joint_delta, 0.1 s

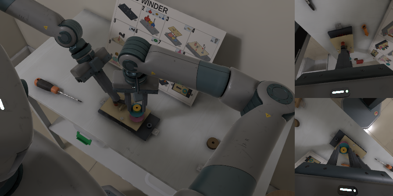R joints 79 10 -87 117 -100 96 75, 433 47 103, 0 -1 -100, -51 86 -1, 36. L joints 98 57 -125 128 -78 29 -40, 433 137 84, -5 -64 -76, 100 -8 0, 0. Torso joints 682. Base. Camera 79 -203 850, 46 27 -85, 55 -84 3

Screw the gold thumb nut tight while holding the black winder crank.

R519501481502509477125500 L498497498499494498504500
